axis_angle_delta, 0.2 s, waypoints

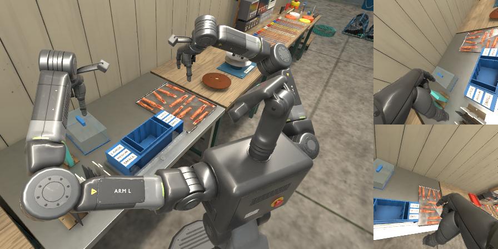R 433 52 1309, 0 0 -100, 100 0 0, 58, tips 15 -4 124, 16 96 125, 6 44 75, -10 40 66, -21 39 59. L 396 437 1276, 0 0 -100, -100 4 0, 59, tips 15 4 125, 16 -96 126, 6 -44 74, -10 -40 66, -21 -39 60. Base. Camera -274 393 1753, 65 -35 -68, -41 -91 7

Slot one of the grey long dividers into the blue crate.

right position: 0.0 0.1 0.0; gripper: 4.2; thumb: 0.0 1.2 0.0; index: 0.0 -1.3 0.0; middle: 0.0 0.0 0.0; ring: 0.0 0.0 0.0; little: 0.0 0.0 0.0
left position: -0.9 0.9 -3.9; rotation: -0.01 -0.01 -1.00 8.2; gripper: 4.5; thumb: 0.0 -1.1 0.0; index: 0.0 1.1 0.0; middle: 0.0 0.0 0.1; little: 0.0 0.0 0.0
base: 0.0 0.0 0.0
